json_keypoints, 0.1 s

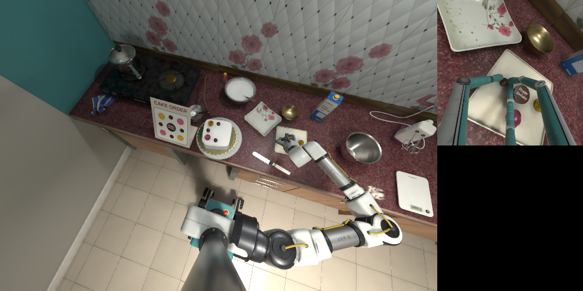R 634 -261 23, 67 6 -74, 18 -98 9, 10, tips 0 -25 199, 3 -2 199, -4 3 200. Base. Camera 113 8 959, 34 12 -93, 32 -95 -1
{"arm": {"points": [553.4, -268.1, 111.8, 630.9, -246.7, 21.5, 636.3, -275.9, 24.2], "thumb": [0.0, -25.4, 198.7], "index": [3.0, -1.8, 198.6], "middle": [-4.1, 2.9, 200.2]}, "base": [0.0, 0.0, 0.000]}

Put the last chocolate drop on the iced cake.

{"arm": {"points": [551.8, -264.9, 143.4, 628.5, -240.6, 52.9, 635.1, -272.7, 55.8], "thumb": [0.0, -19.6, 197.3], "index": [-8.5, -4.5, 194.7], "middle": [8.6, -5.5, 194.2]}, "base": [0.2, 0.0, 0.000]}
